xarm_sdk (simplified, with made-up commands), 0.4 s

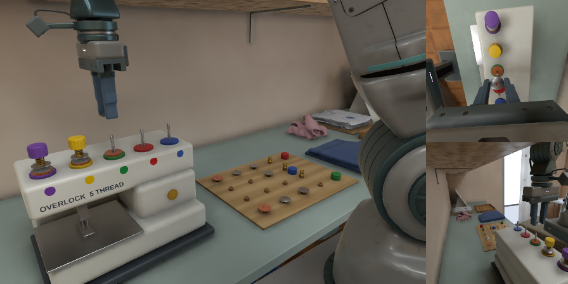R 499 207 298, 0 1 -100, 100 8 0, 29. Base. Camera -44 329 418, 79 -51 -34, -55 -83 -2
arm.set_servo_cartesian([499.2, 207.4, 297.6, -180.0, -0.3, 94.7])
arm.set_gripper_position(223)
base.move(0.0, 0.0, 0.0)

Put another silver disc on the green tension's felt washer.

arm.set_servo_cartesian([500.0, 207.4, 257.8, -179.9, -0.3, 94.7])
arm.set_gripper_position(158)
